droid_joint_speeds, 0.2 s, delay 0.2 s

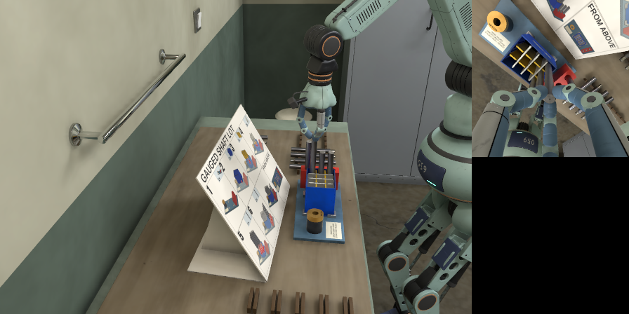R joints -9 19 98 -4 54 105, 481 69 227, 2 -3 -100, -8 -100 3, 9, tips 0 -13 146, 10 6 146, -12 7 146. Torso joints 280. Base. Camera 873 1106 750, -15 -87 -47, -98 18 -3

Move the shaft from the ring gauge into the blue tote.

[0.01, 0.08, 0.04, 0.00, -0.12, 0.00, 0.92, 0.000, 0.000, 0.000, 0.000, 0.000, 0.000, 0.000, 0.000, 0.000, 0.000, 0.000, 0.000, 0.00]
